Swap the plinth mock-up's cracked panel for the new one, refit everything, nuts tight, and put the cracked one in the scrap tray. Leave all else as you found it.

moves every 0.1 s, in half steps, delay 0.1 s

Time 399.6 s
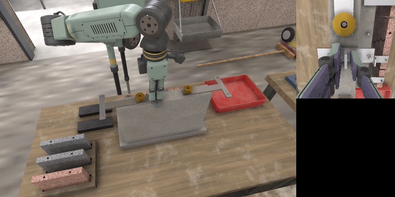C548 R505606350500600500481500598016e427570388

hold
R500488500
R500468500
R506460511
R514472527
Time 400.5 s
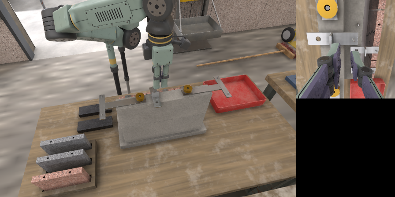C548 R510599360500600500482500598016e429566389

R536526567
R524552546
R511578521
R504598507
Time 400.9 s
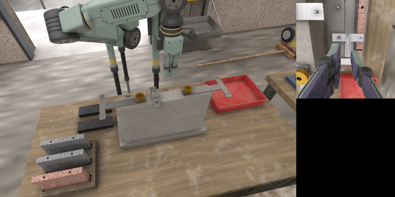C548 R518604374500600499481501598016e432566388

R501598502
R500584500
R500554500
R500522500
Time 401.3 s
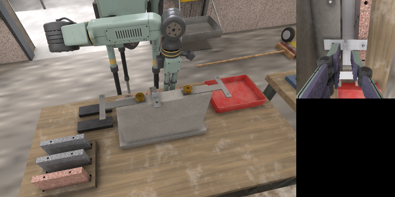C548 R518623375500600500481500598016e429574385

R500506500
hold
hold
R500516500
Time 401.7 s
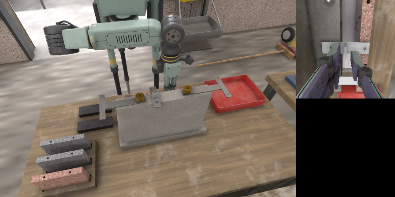C548 R518626375500600500481500598016e429575384

R500530500
R500538500
R500530500
R500520500
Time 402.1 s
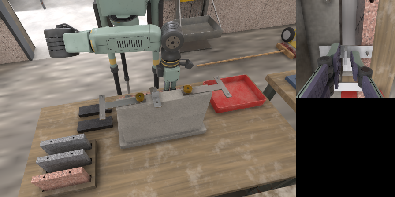C548 R518632375500600500481500598016e429577383

hold
hold
R500500500500500500484
hold
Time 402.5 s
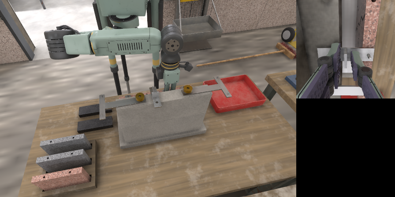C548 R518634375500600500481500598016e428578383

hold
hold
hold
hold
